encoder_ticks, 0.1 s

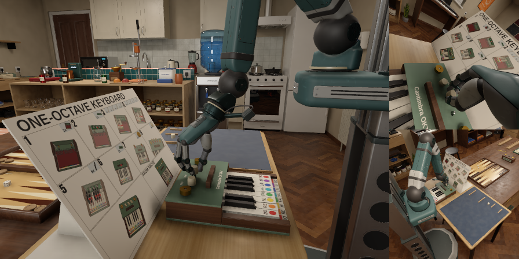R joints -44 44 130 -31 0, 371 323 81, 0 0 -100, 72 70 0, 9, tips 15 34 124, 25 57 125, 7 59 125. Torso joints 695. Base. Camera 163 828 341, 37 -89 -28, -93 -38 -1
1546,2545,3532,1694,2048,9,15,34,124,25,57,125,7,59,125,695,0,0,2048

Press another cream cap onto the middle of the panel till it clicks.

1546,2554,3529,1689,2048,0,18,57,114,22,47,121,6,48,120,695,0,0,2048
